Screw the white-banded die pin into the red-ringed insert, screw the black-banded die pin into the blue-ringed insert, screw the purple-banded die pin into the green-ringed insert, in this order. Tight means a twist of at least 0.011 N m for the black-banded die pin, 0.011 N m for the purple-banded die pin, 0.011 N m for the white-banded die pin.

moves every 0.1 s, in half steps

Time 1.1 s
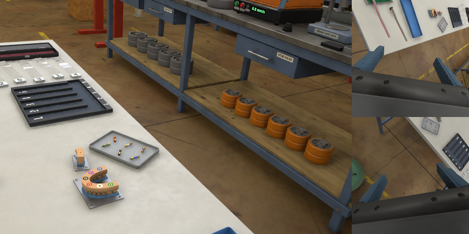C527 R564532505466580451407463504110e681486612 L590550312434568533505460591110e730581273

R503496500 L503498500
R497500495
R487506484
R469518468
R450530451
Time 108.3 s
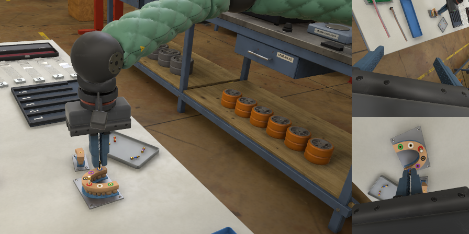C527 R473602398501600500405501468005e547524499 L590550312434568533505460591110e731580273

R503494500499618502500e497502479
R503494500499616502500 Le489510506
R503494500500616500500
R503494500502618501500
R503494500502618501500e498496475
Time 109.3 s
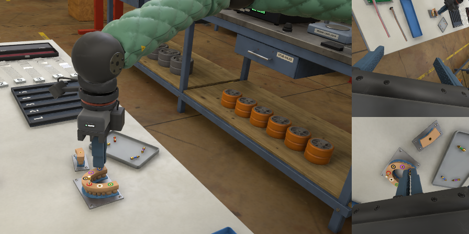C527 R473602398500600500519500598005e548522499 L590550312434568533505460591110e730581273

R502494501500618500500
R502494501500616500500
R503494500502602501510e498502475
R503494500500526500508
R503494500500440500500
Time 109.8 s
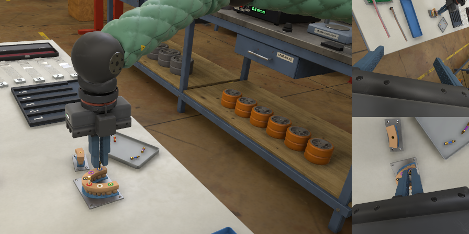C527 R473602398500600500584500555013e548520499 L590550312434568533505460591110e730581273

R502496501500394500500e498510477
R502498501500382500500
R503496500499382502500
R504498501499384502500
R504496501500382500500
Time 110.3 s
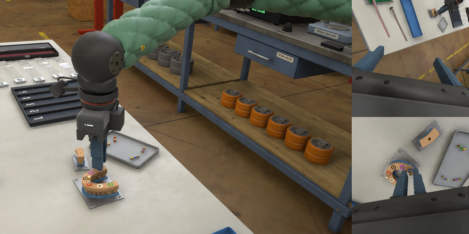C527 R473602398500600500500500600013e548522499 L590550312434568533505460591110e730581273

R503494500500382500500e498510477
R503494500500382500500
R503494500500384500500
R503496500500382500500
R503496500500382500500
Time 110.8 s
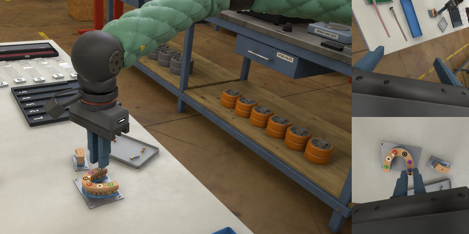C527 R473601398500600500413500549013e548523499 L590550312434568533505460591110e730581273

R503498500500384500500e498510477
R503496500499382502500
R503494500497380500500
R503494500500382500500
R502496501500380500500e498510477
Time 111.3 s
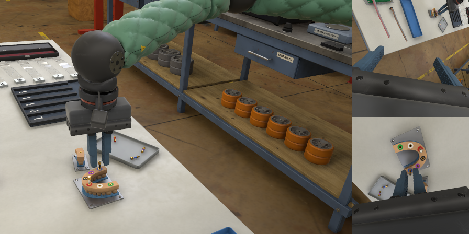C527 R473602398500600500413500450013e548525500 L590550312434568533505460591110e730581273

R503496500500382500500
R503496500500384500500
R503496500500382500500
R503496503500382500500e495512475
R503496503500384500497
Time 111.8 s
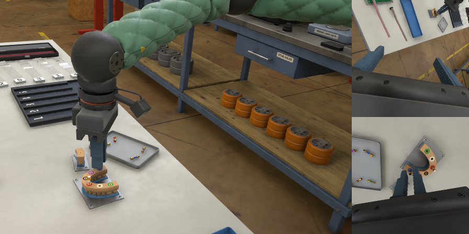C527 R473602398500600500500500400013e548526500 L590550312434568533505460591110e730581273

R504496501500382500500
R503498500500390500497
R501494498500428500497
R503494500500472500500
R504496501500496500497e498502477
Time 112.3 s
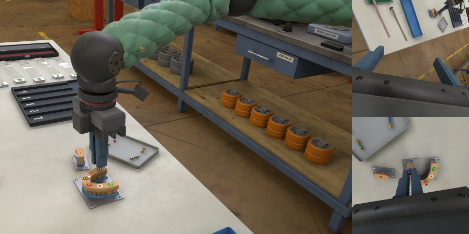C527 R473602398500600500567500426006e547527500 L590550312434568533505460591110e730581273

hold
hold
hold
R503496500502546501500
R503496500502592501506
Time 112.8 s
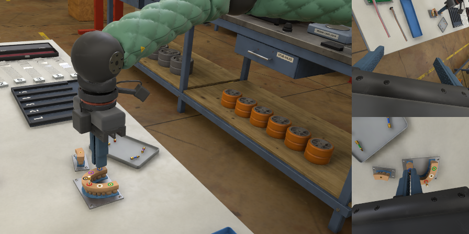C527 R473602398500600500558500419004e547526500 L590550312434568533505460591110e730581273

R503496500500616500500
R503496500500618500500e498502477 Le492506503
R504496501500618500500
R503496500500618500500
R503496500500618500500
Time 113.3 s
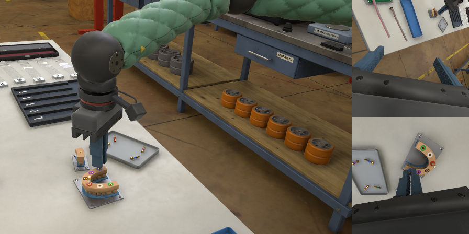C527 R473602398500600500470500405005e548525500 L590550312434568533505460591110e730581273

R503496500500616500500e497500476 Le492502503
R503496500502618501500
R503496500502616501500
R503496500500618500500
R503496500499618502500e499500480
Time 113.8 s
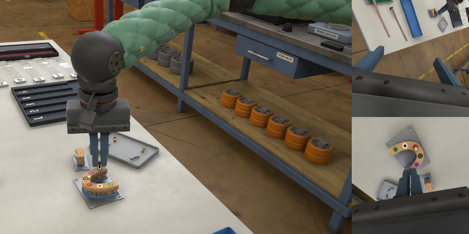C527 R473602398501600500401501488005e547524499 L590550312434568533505460591110e730581273

R503496500500618503500
R503494500502616501500
R503494500500618500500
R503494500500616500500
R503494500500616500500e497500473
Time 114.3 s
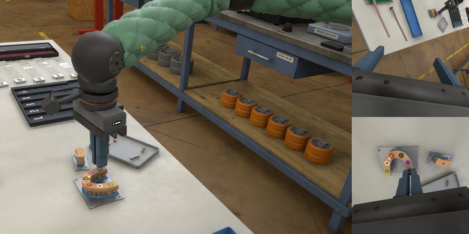C527 R473602398500600500440500580005e548523499 L590550312434568533505460591110e730581273

R503494500500620500500
R503494500502618501500
R502494501502616501500
R502494501502616501500e498500475
R502494501500616500500
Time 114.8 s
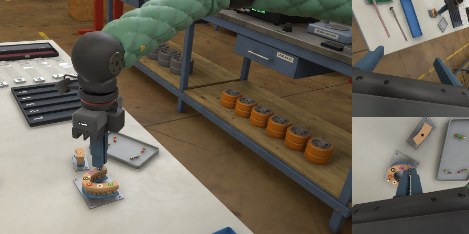C527 R473602398500600500539500592005e548521499 L590550312434568533505460591110e730581273

R503494500500618500500
R503494500500604500510
R502494501502524501508e498502475
R502494501502440501500
R503496500500392500500
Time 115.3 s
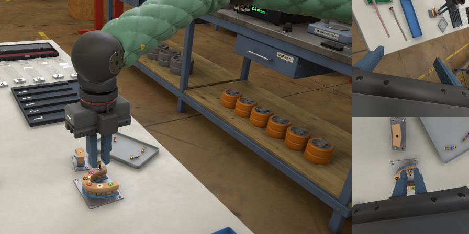C527 R473601398500600500574500567013e548520499 L590550312434568533505460591110e730581273

R503498500500382500500
R503498500500382500500e499516480
R503496500500382500500
R503494500500382500500
R504496501500382500500e499512480
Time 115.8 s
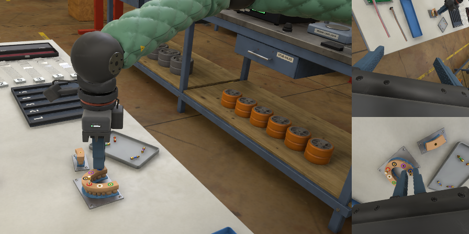C527 R473602398500600500479500598013e548522499 L590550312434568533505460591110e730581273

R503494500500382500500
R503494500500384500500
R503496500498384499500
R504498501498382499500e497514479
R503496500499384502500
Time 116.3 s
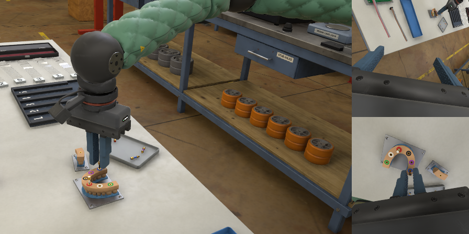C527 R473602398501600500405500530013e548524499 L590550312434568533505460591110e730581273

R503494500499384502500
R503496500500382500500e498512477
R502496501500384500500
R503494500500380500500
R502496501500384500500
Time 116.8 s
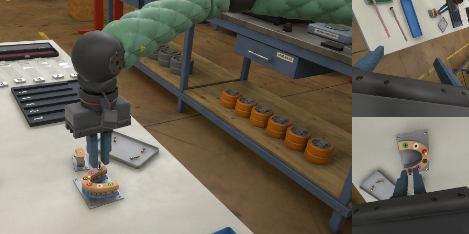C527 R473602398500600500426500433013e548525500 L590550312434568533505460591110e730581273

R503496500500382500500e498510477
R504496501500380500500
R504494501500382500500
R503496500500384500497
R503498500500382500497e498512477
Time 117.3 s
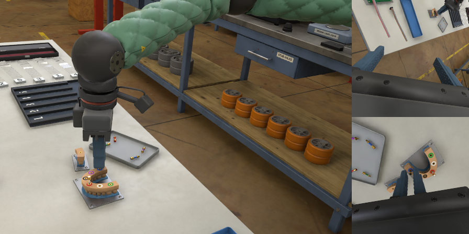C527 R473602398500600500520500402013e548526500 L590550312434568533505460591110e730581273

R503496500500390500500
R503494500500426500497
hold
R503494500500496500497
hold
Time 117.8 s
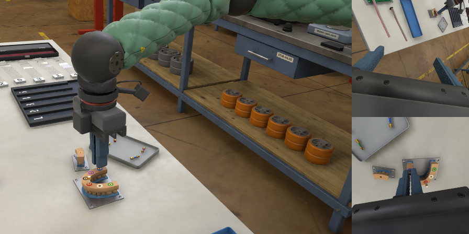C527 R473602398500600500567500426005e548527500 L590550312434568533505460591110e730581273

hold
hold
R503494500500546500500
R503494500500592500506e497500473
R503494500502614501500
R503494500502616501500
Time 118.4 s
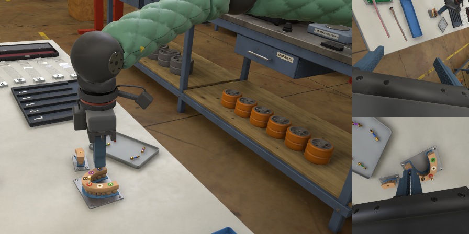C527 R473602398500600500521500402005e547525500 L590550312434568533505460591110e730581273

R503494500500614500500
R503494500499618502500
R503494500500614503500e497502476
R503494500502614501500
R503494500500616500500
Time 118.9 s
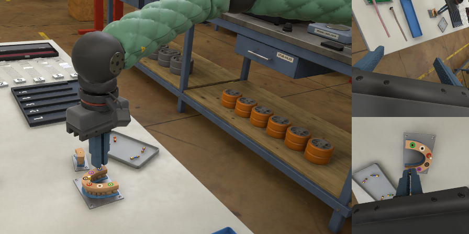C527 R473602398500600501427500431005e547525499 L590550312434568533505460591110e730581273

R503494500500616500500e497502473
R503494500499618502500
R503494500500616500500
R503494500500616500500
R503494500502614501500e498498475
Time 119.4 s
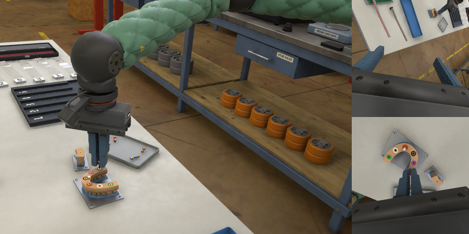C527 R473602398501600500404501527005e547524499 L590550312434568533505460591110e730581273

R503494500502616501500
R503494500500618500500
R503496500500618500500
R503496500502616501500e498502475
R503496500502618501500
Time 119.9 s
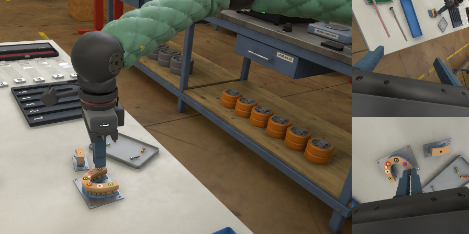C527 R473602398500600500474500597005e548522499 L590550312434568533505460591110e730581273

R503494500500614500500
R503494500500618500500
R503496500500616500500e498498475
R503496500502616501500
R503494500500618500500
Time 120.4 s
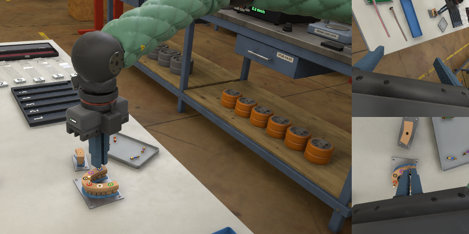C527 R473602398500600500570500571005e548520498 L590550312434568533505460591110e730581273

R503494500500614500500
R502494501500616500500
R503496500500616500500e498498475
R503496500500608500500
R503496500502570501500
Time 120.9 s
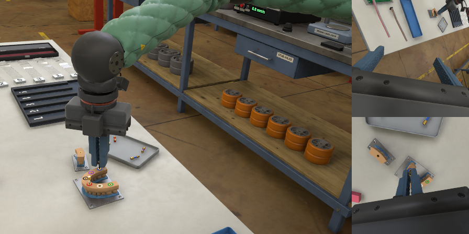C527 R473602398500600500598500478005e548518498 L590549312434568533505460591110e730581273

R502496501500528500510
R502496501500504500509
hold
hold
R504494501
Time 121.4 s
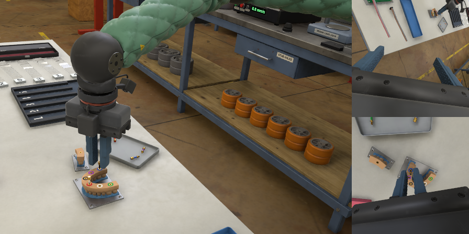C527 R473602398500600500594500467014e548518498 L590550312434568533505460591110e730581273

hold
hold
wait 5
R503498500
hold
hold
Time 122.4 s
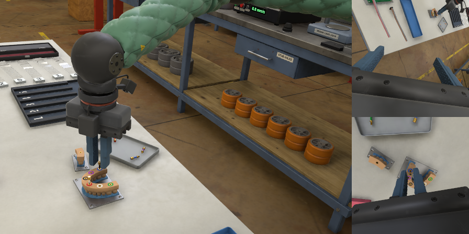C527 R473602398500600500594500467014e548518498 L590550312434568533505460591110e730581273

hold
R506482505
R509470511499492502500
R514464517492462503500
R519470521485430505500
R521476528482410508500
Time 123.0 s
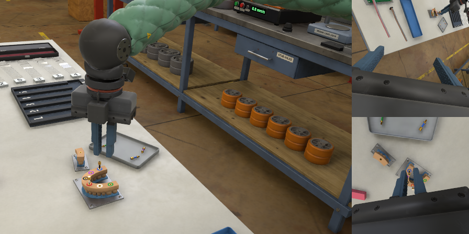C527 R475597401499600495600501492014e549518507 L590550312434568534505460591110e730581273

R523480528482406511500e510512553
R525486529483404517500
R523486528483404520500
R524490531483404523500
R523492528483406525506
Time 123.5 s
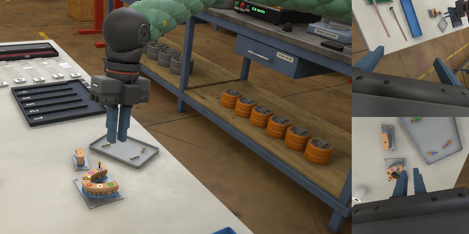C527 R480594408496597477571519568014e553521526 L591550312434568533505460591110e730581273

R522496530485406529500e518520553
R523496528485408532500e516518546
R525498529486408535500e519518548
R524500531485408539500e521524549
R521502528486412544500e519524543
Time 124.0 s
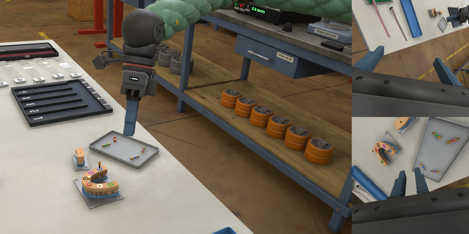C527 R485594415493592462500538593020e560526543 L590550312434568533505460591110e730581273

R522504527486414546500e520520541
R522506527487414549500e519518540
R522506527488416551500e523518535
R520512525488420553500e521518534
R519514524490424555500e519516530
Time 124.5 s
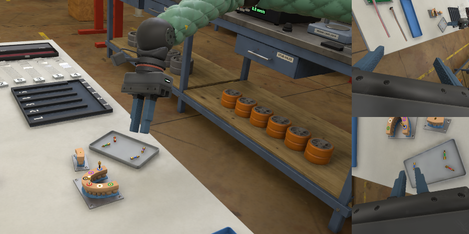C527 R490597423490583445418525552020e568530556 L590550312434568533505460591110e730581273

R516516519491438547500
R512516513493450539500
R509518508496468526500
R506514502498486511500
R504506501499496504500
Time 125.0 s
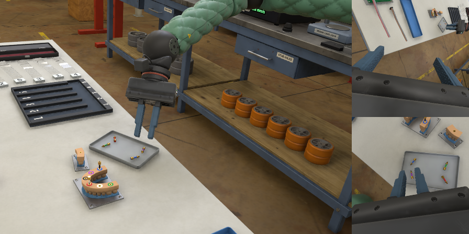C527 R493602426490577437401500517020e571532562 L590550312434568533505460591110e730581273

hold
hold
hold
R504504498500500500492
R505510497
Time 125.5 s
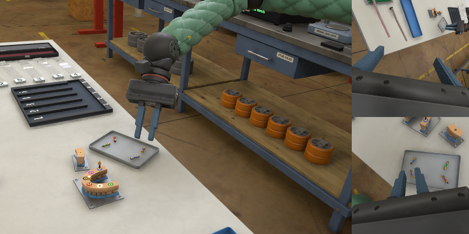C527 R493603426489577437401500516015e571532562 L590550312434568533505460591110e730581273

R505516497
R503516497
R503516500
R503512500
R503508500
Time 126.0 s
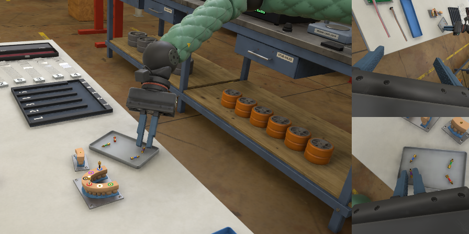C527 R493608425489577437401500516012e571533561 L590550312434568533505460591110e730581273

R503502500
hold
R502496501500500500488
hold
hold
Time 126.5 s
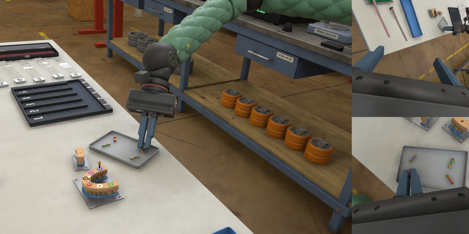C527 R493608425490577437401500516005e570533561 L590550312434568533505460591110e730581273

R503496500
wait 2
R503482497502498504500
R501468490504492514500
R495458478511476536500
R490454462520458559500
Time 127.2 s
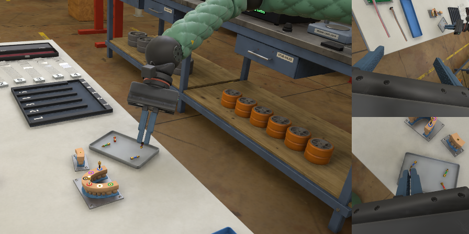C527 R492603422484578439402483504005e570533560 L590550312434568533505460591110e730581273

R484458452528450572500e471490457
R484464444534444580500e466488447
R483474443540444576500e464490440
R483478443544446572500e462492433
R484482442549446569500e462490428
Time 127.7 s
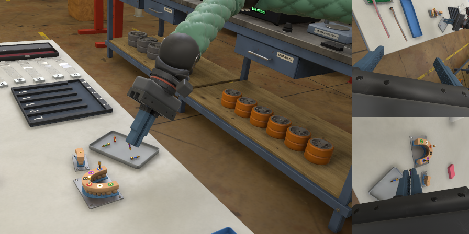C527 R487596408459577451443436448005e564530550 L590550312434568533505460591110e730581273

R486484440553444570500e460490421
R487492441557448565500e461490416
R487496441563450562500e460490408
R487502441567452557500e461488401
R489506446568454553500e466484402
